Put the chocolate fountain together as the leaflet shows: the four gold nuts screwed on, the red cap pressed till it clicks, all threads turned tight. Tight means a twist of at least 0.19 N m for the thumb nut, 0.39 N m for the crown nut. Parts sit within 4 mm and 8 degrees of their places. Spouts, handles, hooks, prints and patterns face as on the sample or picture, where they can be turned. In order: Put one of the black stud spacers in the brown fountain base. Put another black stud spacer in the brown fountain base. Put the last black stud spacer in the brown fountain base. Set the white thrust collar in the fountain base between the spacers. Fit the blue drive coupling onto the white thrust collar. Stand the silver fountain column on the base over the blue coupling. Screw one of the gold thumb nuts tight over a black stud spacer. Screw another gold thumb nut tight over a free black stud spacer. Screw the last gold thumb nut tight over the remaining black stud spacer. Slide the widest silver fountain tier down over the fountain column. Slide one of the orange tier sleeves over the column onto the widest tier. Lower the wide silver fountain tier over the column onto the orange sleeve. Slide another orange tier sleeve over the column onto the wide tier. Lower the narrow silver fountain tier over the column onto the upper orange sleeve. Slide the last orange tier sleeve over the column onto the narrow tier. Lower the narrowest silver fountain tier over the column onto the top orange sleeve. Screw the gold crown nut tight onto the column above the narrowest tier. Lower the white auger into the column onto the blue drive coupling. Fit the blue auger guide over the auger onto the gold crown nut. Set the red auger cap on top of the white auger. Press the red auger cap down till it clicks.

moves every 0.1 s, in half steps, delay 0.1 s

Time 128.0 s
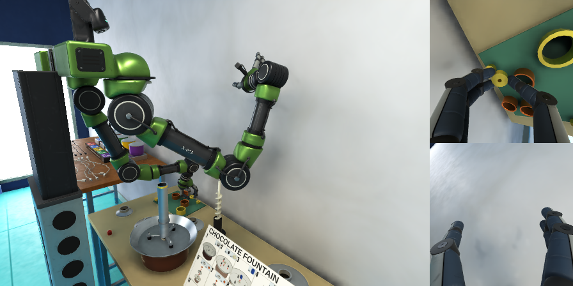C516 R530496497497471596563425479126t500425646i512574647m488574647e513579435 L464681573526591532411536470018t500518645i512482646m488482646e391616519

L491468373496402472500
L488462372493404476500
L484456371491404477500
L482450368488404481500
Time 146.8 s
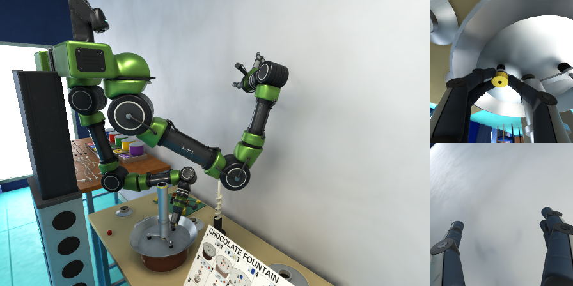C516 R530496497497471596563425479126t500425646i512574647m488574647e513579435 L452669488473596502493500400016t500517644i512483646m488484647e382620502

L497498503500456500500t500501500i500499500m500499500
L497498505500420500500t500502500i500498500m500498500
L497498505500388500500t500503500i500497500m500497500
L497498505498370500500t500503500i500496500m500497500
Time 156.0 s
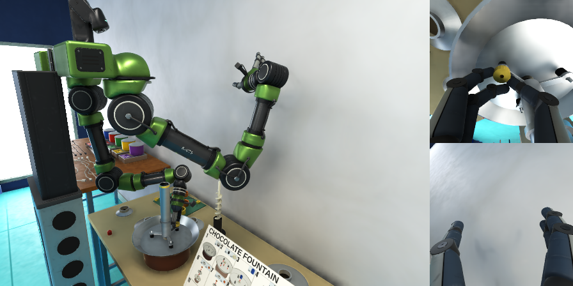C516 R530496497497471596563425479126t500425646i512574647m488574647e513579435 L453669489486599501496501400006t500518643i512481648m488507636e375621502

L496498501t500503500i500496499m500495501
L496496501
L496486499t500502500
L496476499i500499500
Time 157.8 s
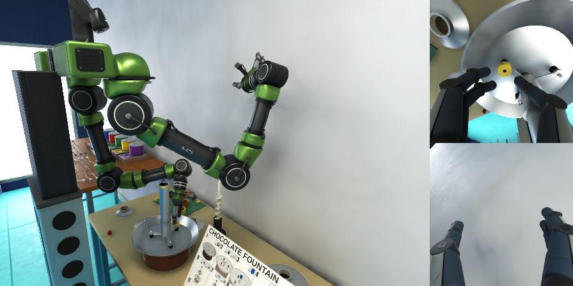C516 R530496497497471596563425479126t500425646i512574647m488574647e513579435 L455662491487599501500501400037t500532645i512473647m488482644e377621503

L562492566501452494500t500494500m500495501
L555492562501458494500
L541494553501466494500
L525496535501478494500
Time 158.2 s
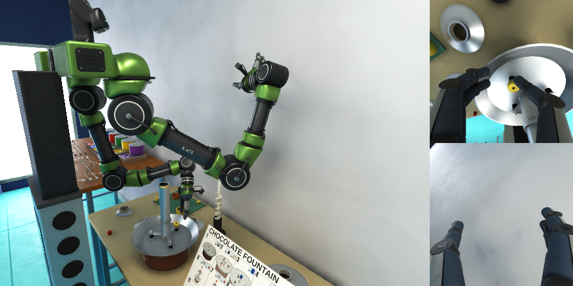C516 R530496498497471596563425479126t500425646i512574647m488574647e513579435 L464661499489599498521500402039t500530646i512473647m488474647e382620505

L512498519501486496500
L502498507500494498500
hold
hold
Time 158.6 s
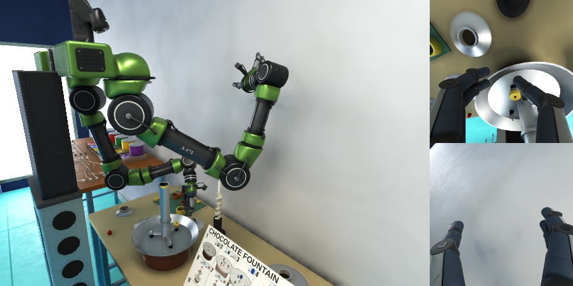C516 R530496497497471596563425479126t500425646i512574647m488574647e513579435 L468661504492600497533500406038t500529646i512473647m488473647e383619506

L498500501
hold
B499500504
B498501514
B496502528
L496498501 B495504542
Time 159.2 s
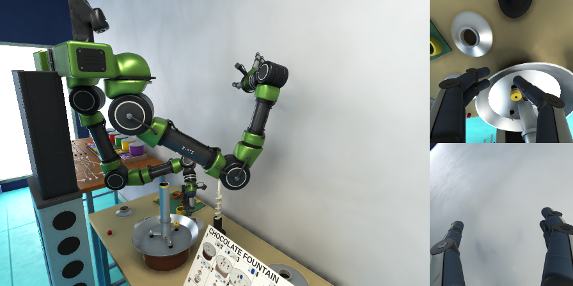C516 R529496499496471595564425480126t500425646i512574647m488574647e513579437 L467661505492600497535500406038t500529646i512473647m488473647e382619506

B493505553
B492506562
B491506570
B490506575
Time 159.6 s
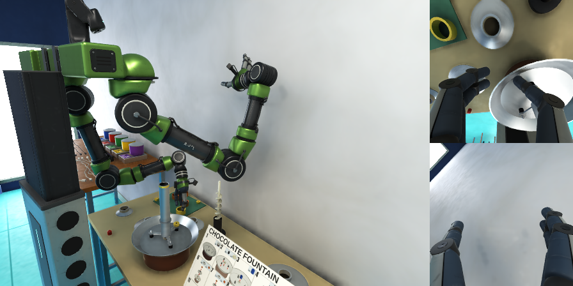C516 R516496520482471594566425490126t500425646i512574647m488574647e510579455 L454661517492600496548500412038t500529646i512473647m488473647e370619504

B489506578
B489506578
B490506576
B491506571
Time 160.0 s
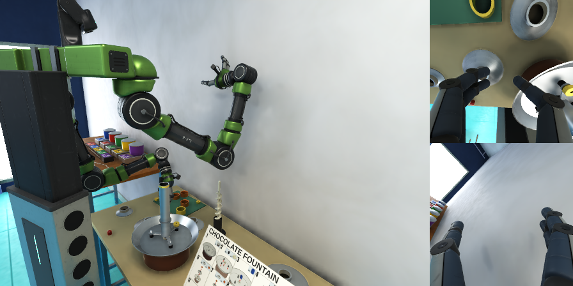C516 R492496546461471587566425504126t500425646i512574647m488574647e500579482 L432661529494600494567500425038t500529646i512473647m488473647e353619499

B492505564
B493504555
B494504544
B496503531
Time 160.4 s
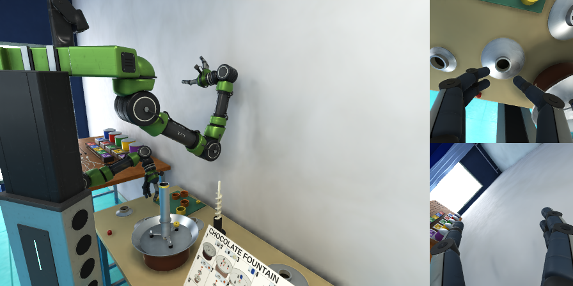C516 R470496563447471579565425516126t500425646i512574647m488574647e488579502 L414661536495600493578500438038t500529646i512473647m488473647e340619491

B498502518
hold
hold
hold
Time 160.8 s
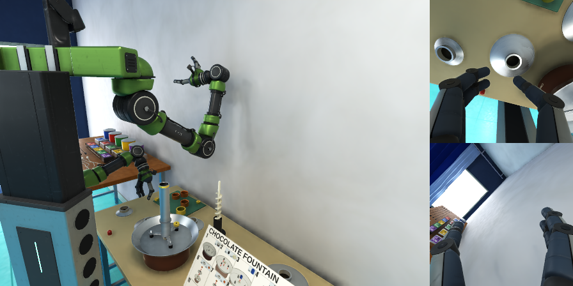C516 R458496569440471575563425521126t500425646i512574647m488574647e483579509 L405661537496600493583500444038t500529646i512473647m488473647e335619488

hold
hold
hold
hold
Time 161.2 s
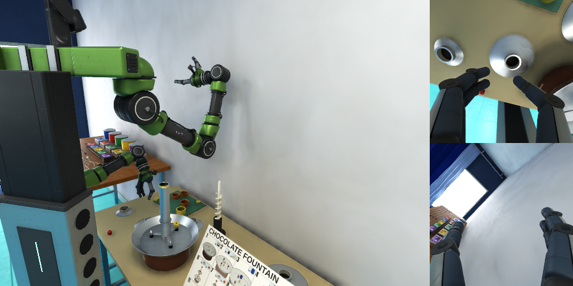C516 R459496569441471575563425521126t500425646i512574647m488574647e483579508 L405661537495600493583500444038t500529646i512473647m488473647e336619488

hold
hold
L498502504506510501500
L498506510510522499500
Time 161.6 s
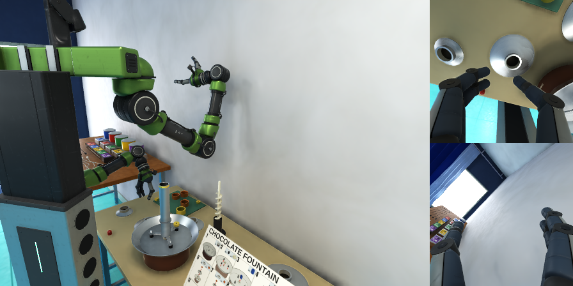C516 R459496569441471575563425521126t500425646i512574647m488574647e483579508 L405661537495600493583500444038t500529646i512473647m488473647e336619488

L500512521521544500500
L499518533530562498500
L501522541537578500500
L500526547541590499500
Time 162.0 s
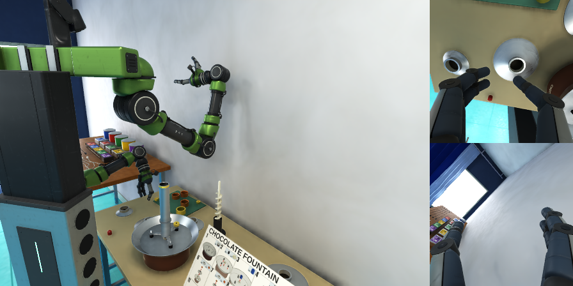C516 R459496569441471575563425521126t500425646i512574647m488574647e483579508 L405663541495600503572505430038t500529646i512473647m488473647e337619489

L501528551543596501500
L498528554543600501500
L498528554541602502500
L497526555538604505500
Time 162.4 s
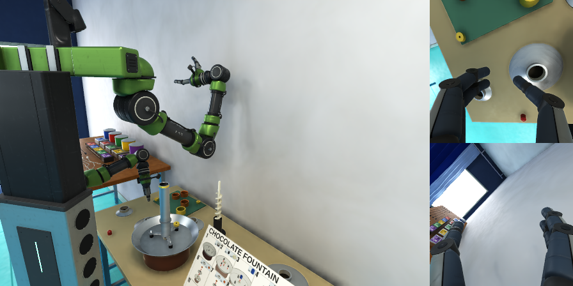C516 R459496569441471575563425521126t500425646i512574647m488574647e483579508 L405666548500597523537521410038t500529646i512473647m488473647e338618490

L498524557535604507500
L498520557533604509500
L496518558530604511500
L496516558529606512500
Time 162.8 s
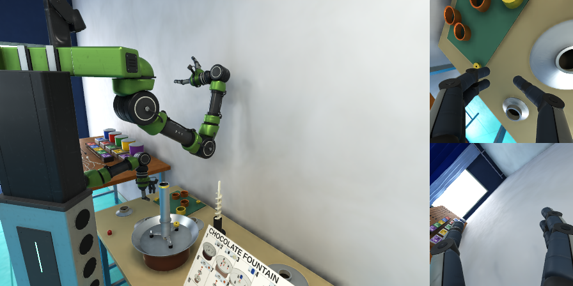C516 R459496569441471575563425521126t500425646i512574647m488574647e483579508 L405671558516591538485541410038t500529646i512473647m488473647e339618490

L498516559526606515500
L498514559524606519500
L498512559522606520500
L496510561522606523500
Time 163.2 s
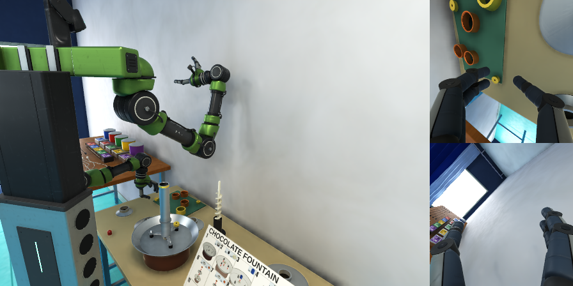C516 R459496569441471575563425521126t500425646i512574647m488574647e483579508 L406674568534586537433550445038t500529646i512473647m488473647e340617493

L496510558521606525500
L496510558520604527500
L498510557519604531500
L498508557517604533500
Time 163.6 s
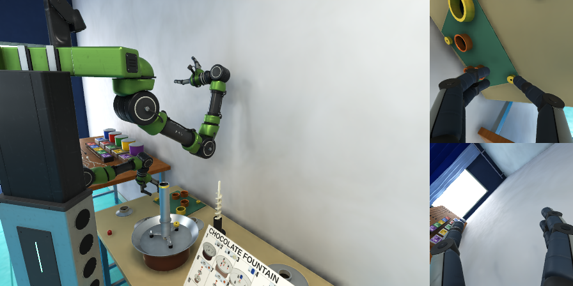C516 R459496569441471575563425521126t500425646i512574647m488574647e483579508 L406676578541588525410543496038t500529646i512473647m488473647e343615498

L499508555518604534500
L500510552517602536500
L501514548518602537500
L500516544516600538500
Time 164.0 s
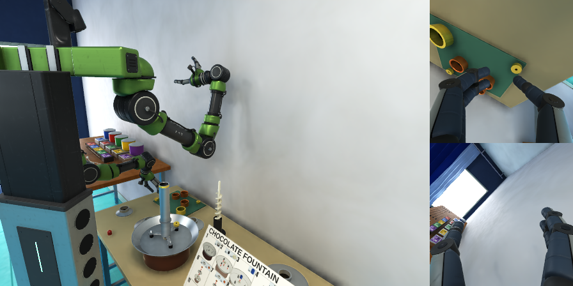C516 R459496569441471575563425521126t500425646i512574647m488574647e483579508 L406677586535593511417526549038t500529646i512473647m488473647e347612504

L501518536515596537500
L499522527515586534500
L500526516512566527500
L499530508508544516500
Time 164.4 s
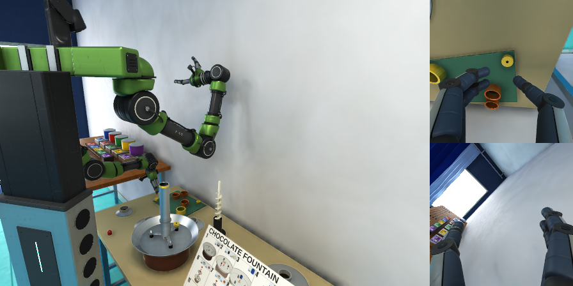C516 R459496569441471575563425521126t500425646i512574647m488574647e483579508 L406681593520598504450507586038t500529646i512473647m488473647e350609508

L500522503505524509500
hold
hold
hold
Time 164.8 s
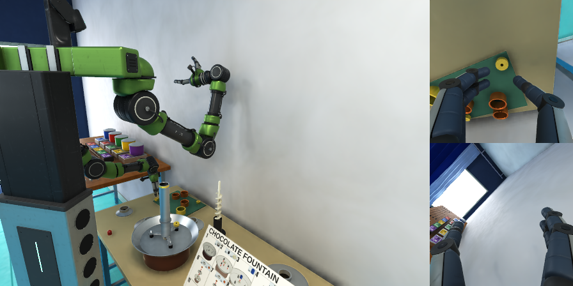C516 R459496569441471575563425521126t500425646i512574647m488574647e483579508 L406685594513599504468500595038t500529646i512473647m488473647e351609509

L497500497
hold
L497500497t500496500i500504500m500503500
L493510498t500497499i500503499m500503499
L489522499t500497500i500504500m500503500
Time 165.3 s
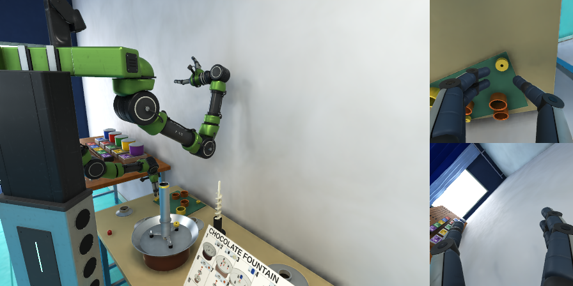C516 R459496569441471575563425521126t500425646i512574647m488574647e483579508 L406685594513599505468500595035t500527645i512474647m488474647e351609509

L487538497t500497499i500503499m500503499
L490548498t500494499i500506499m500505499
L493548498t500499500i500502500m500501500
L496540498t500496499i500504499m500503499
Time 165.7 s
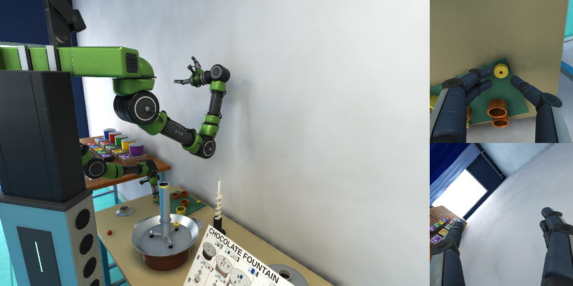C516 R459496569441471575563425521126t500425646i512574647m488574647e483579508 L405691594513599504468500595027t500523645i512479646m488478646e352608510

L496524498t500502501i500498501m500498501
hold
hold
Li500498500
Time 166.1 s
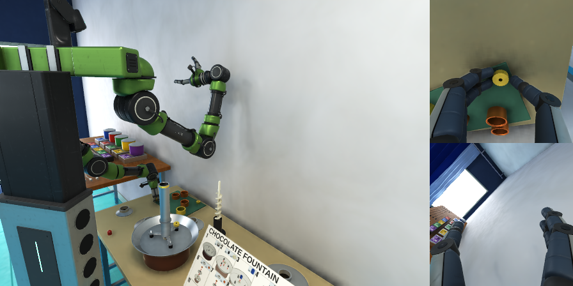C516 R459496569441471575563425521126t500425646i512574647m488574647e483579508 L405695594513599504468500595028t500523645i512478647m488478647e353607512

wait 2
L499500498t500495500i500505500m500505500
hold
L499500498t500495500i500505500m500505500
L499500498t500495500i500505500m500505500
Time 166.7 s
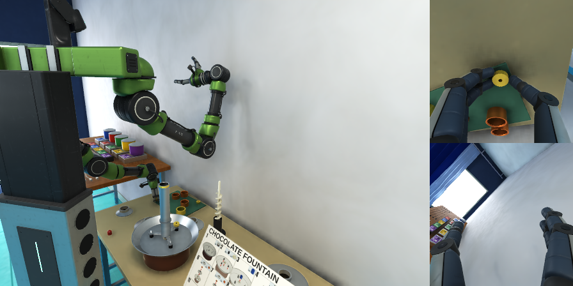C516 R459496569441471575563425521126t500425646i512574647m488574647e483579508 L405695594513599505468500595022t500520645i512481647m488481647e353607512

Lt500501500i500502500m500501500
L497498500t500496499i500503499m500504499
L496490498t500492497i500506498m500506498
L496478498t500488495i500508497m500508497
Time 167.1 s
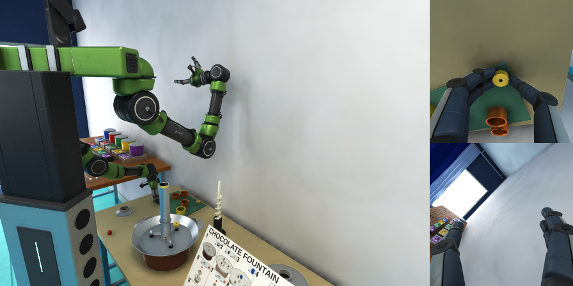C516 R459496569441471575563425521126t500425646i512574647m488574647e483579508 L405695594513599505468500595020t500520646i512482647m488482647e353607512

L497470497m500508497
L499466498t500489496i500509497m500510497
L499472498t500491497
hold
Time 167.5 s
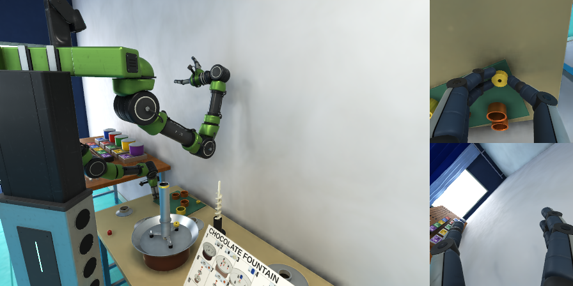C516 R459496569441471575563425521126t500425646i512574647m488574647e483579508 L405691594513599505468500595018t500517644i512483647m488482647e352608510

hold
hold
hold
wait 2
L499486496
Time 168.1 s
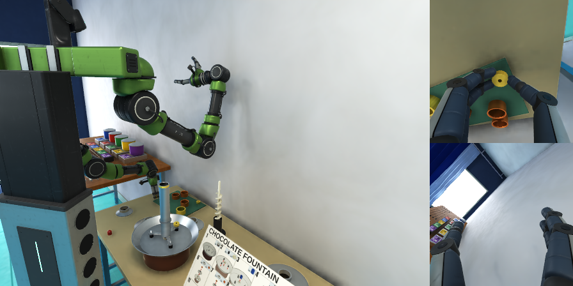C516 R459496569441471575563425521126t500425646i512574647m488574647e483579508 L405690594513599505468500595018t500518645i512483647m488482647e351608510

L501470489
L506448466501502502500
L512432440501506502500
L518426404501508504500
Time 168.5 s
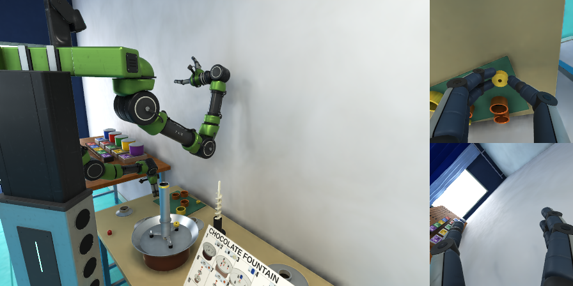C516 R459496569441471575563425521126t500425646i512574647m488574647e483579508 L405686592513599505468499595018t500518645i512483647m488482647e350610508

L525426374500510503500
L530432352500510503500
L531438341498512501500
L530444337498512501500
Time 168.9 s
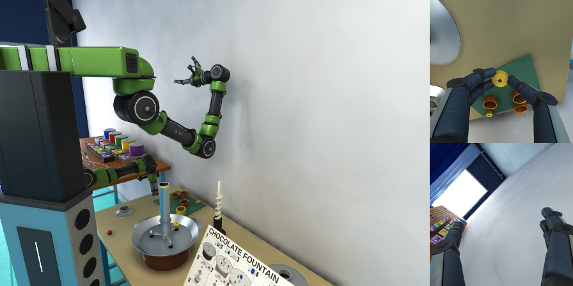C516 R459496569441471575563425521126t500425646i512574647m488574647e483579508 L409675573511599505473498596018t500518645i512483647m488482647e345615496

L532448335498512501500
L530450334497512500500
L532452332497512500500
L530452334497512500500
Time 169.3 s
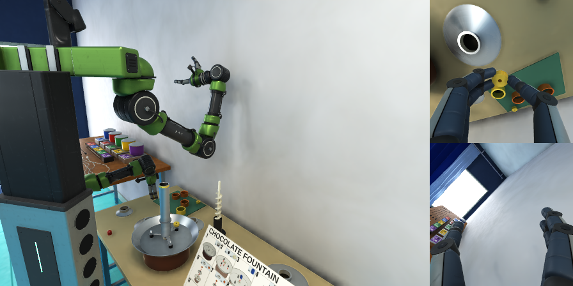C516 R459496569441471575563425521126t500425646i512574647m488574647e483579508 L415666547511599504479498598018t500518645i512483647m488482647e339619484

L532454332497512500500
L529456332497514500500
L531456331496514498500
L529458332496514498500
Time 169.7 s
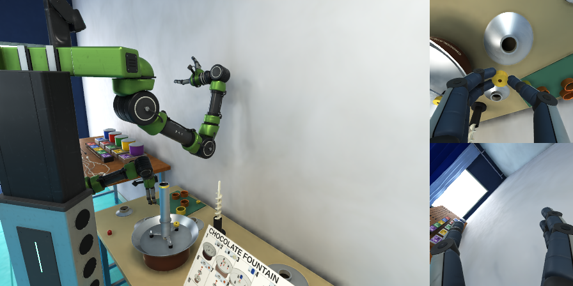C516 R459496569441471575563425521126t500425646i512574647m488574647e483579508 L420659522511599503486499599018t500518645i512483647m488482647e335621477

L531460331496514498500
L531464331496514498500
L531474331496516498500
L528496343497516500500
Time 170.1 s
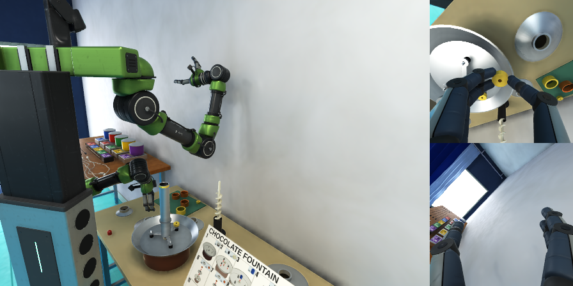C516 R459496569441471575563425521126t500425646i512574647m488574647e483579508 L424653496512599501494500600018t500518645i512483647m488482647e335621473

L526522363497516500500
L517542405
L509550445
L504538476
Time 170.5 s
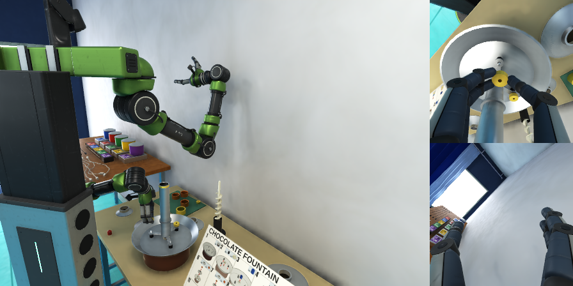C516 R459496569441471575563425521126t500425646i512574647m488574647e483579509 L428656476512599499501501600018t500518645i512483647m488482647e338620470

Lm500511496
hold
hold
hold
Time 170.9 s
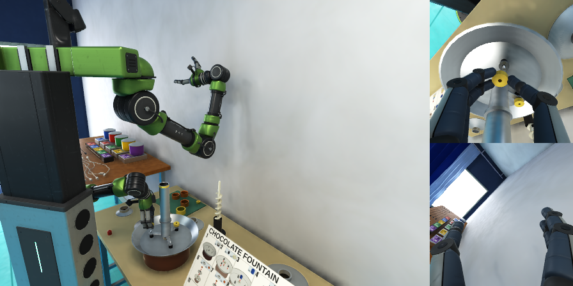C516 R459496569441471575563425521126t500425646i512574647m488574647e483579509 L429660474513599498502502600018t500518645i512483647m488482647e337620470

hold
L497506503
L495514507
L494520508
L494520508
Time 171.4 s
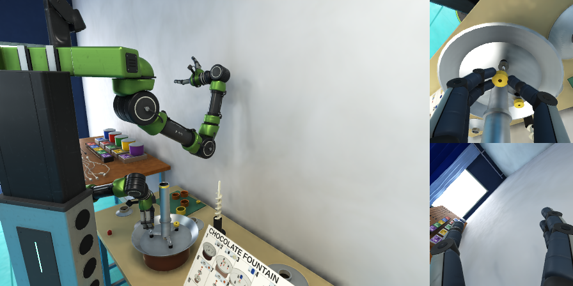C516 R459496569441471575563425521126t500425646i512574647m488574647e483579509 L429661475513599498502502600018t500518645i512483647m488482647e337620470

L497514505
hold
hold
hold
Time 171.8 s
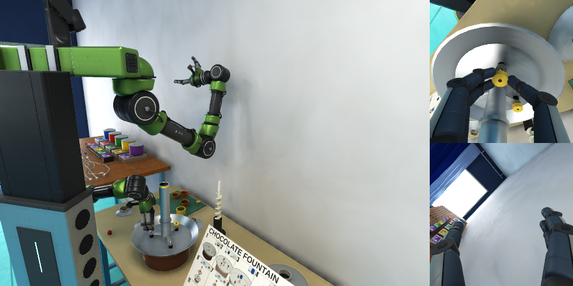C516 R459496569441471575563425521126t500425646i512574647m488574647e483579509 L428664476513599498502502600018t500518645i512483647m488482647e336620470

hold
L497508500
L497516500
L497522500
L497524500
hold
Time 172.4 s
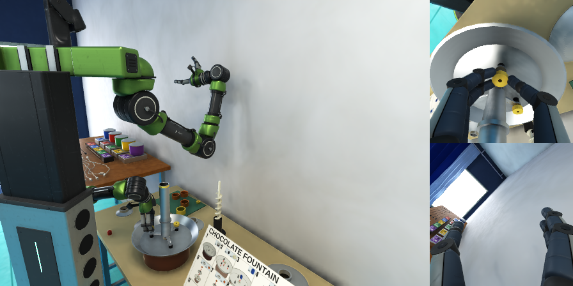C516 R459496569441471575563425521126t500425646i512574647m488574647e483579509 L428666476513599498502502600018t500518645i512483647m488482647e336621470

hold
L499502498
hold
hold
L500502500500526500500t500490497i500510496m500512495
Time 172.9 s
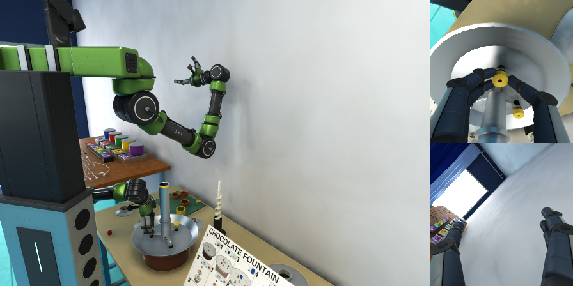C516 R459496569441471575563425521126t500425646i512574647m488574647e483579509 L428668476513599498502502600018t500518645i512483646m488482647e336621470

L500502500500554500500t500488496i500512496m500513495
L500502500500584500500t500487496
L501502502500602500500m500513495
L501500502500612500500i500511496
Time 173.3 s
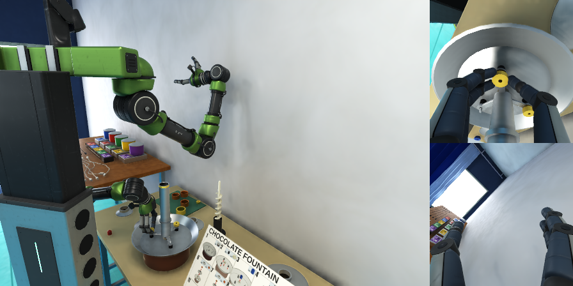C516 R459496569441471575563425521126t500425646i512574647m488574647e483579509 L428668476511599495523502597017t500518645i512484646m488483646e333621471

L503502500502616499500
L503500500500610497500
L502500499500596497500
L502500499500566497500
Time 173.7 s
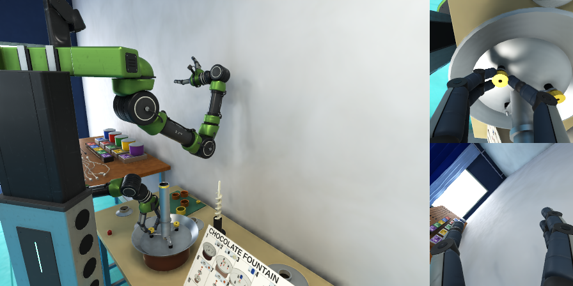C516 R459496569441471575563425521126t500425646i512574647m488574647e483579508 L429668476505599489578503563017t500518645i512484646m488483646e327622472

L500500500500538497500
hold
hold
hold
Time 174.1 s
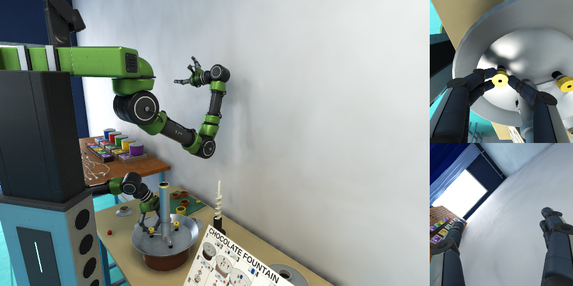C516 R459496569441471575563425521126t500425646i512574647m488574647e483579508 L429668476503599488590502544017t500518645i512484646m488483646e325622472

hold
L499502498500496500500t500490497i500508497m500510497
L499500498502488499500t500497499i500503499m500504499
L499500498506466500500t500501500i500499500m500499500
L497498497508442501500t500502500i500498500m500498500
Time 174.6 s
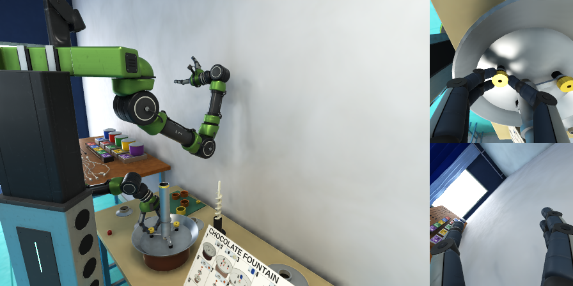C516 R459496569441471575563425521126t500425646i512574647m488574647e483579508 L429668476504599488589502545018t500518645i512483646m488482646e325622472

L499496496510422502500t500503500i500497500m500497500
L499494496508412504500t500504500i500496500m500496500
L499494496507408502500t500506500i500494500m500495500
L497496497504410502500
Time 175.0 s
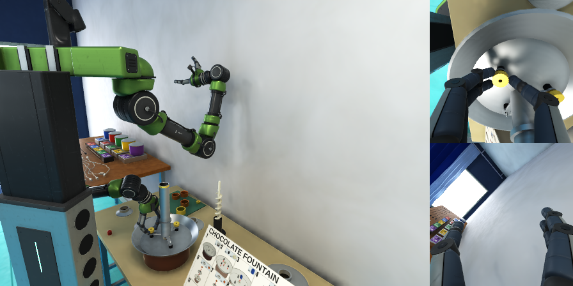C516 R459496569441471575563425521126t500425646i512574647m488574647e483579508 L429668476505600493573501569023t500521645i512481646m488480647e328622472

L495500491503434500500
L494504484i500498500
L500504479500484500500
L506502476
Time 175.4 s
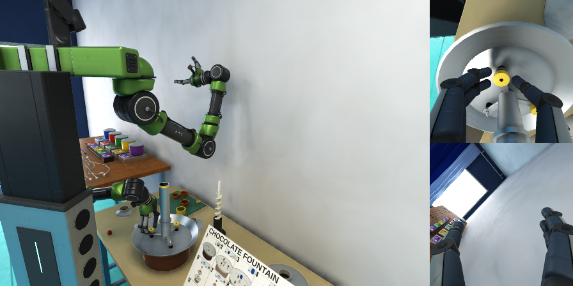C516 R459496569441471575563425521126t500425646i512574647m488574647e483579509 L429668475507600498535500594033t500526645i512476646m488475647e333621470

L512500477500498500500
L512500474
L508500470t500497500
L501500467
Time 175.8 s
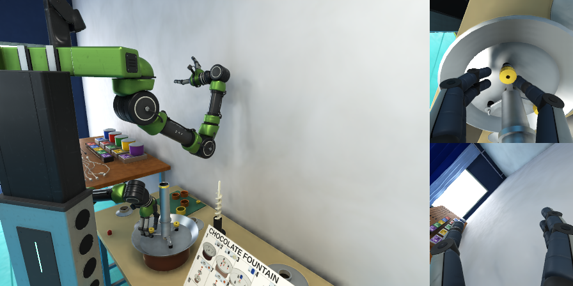C516 R459496569441471575563425521126t500425646i512574647m488574647e483579509 L430668473507600498532500595036t500529646i512475646m488475647e336621470

L494500468t500495499
L486500470t500494499
L477500475t500493499
L471500480t500493499
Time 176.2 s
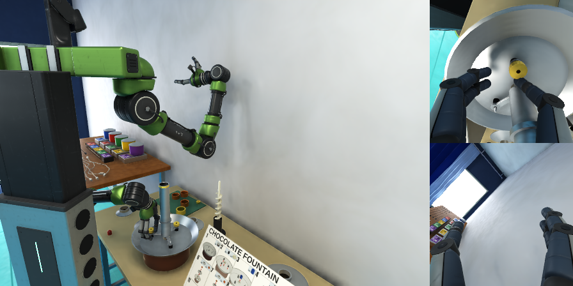C516 R459496569441471575563425521126t500425646i512574647m488574647e483579509 L431668468507600498533499595037t500530646i512475646m488475647e337620469

L464502488t500494499
L461502497t500496499
L464502507
L469502513t500503500
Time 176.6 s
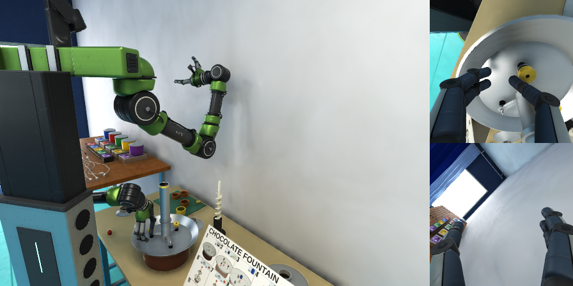C516 R459496568441470575563425521126t500425646i512574647m488574647e483579509 L428668465507600498533499594029t500521645i512475646m488475647e333621469

L476502518t500505501
L482502523t500507501
L488502526t500509502
L493502529t500511502
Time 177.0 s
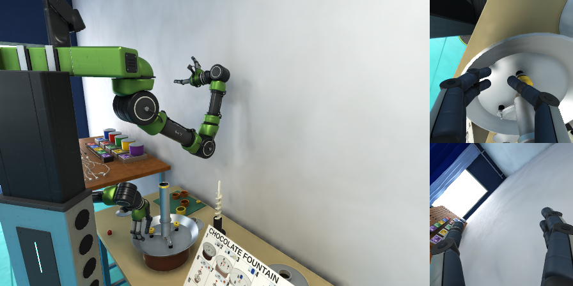C516 R458496569441471575563425521126t500425646i512574647m488574647e483579509 L423668467507600498533500595026t500518643i512475646m488475647e330621470

L503500531t500513503
L512500529t500514503
L523500525t500515504
L527500517t500511503
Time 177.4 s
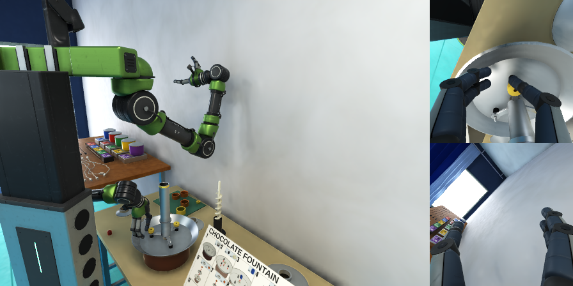C516 R458496569441471575563425521126t500425646i512574647m488574647e483579509 L422668472506600498532500595031t500524644i512475646m488475647e329621471

L529498507
L527498501t500499500
L523500494t500494499
L522498489t500493498
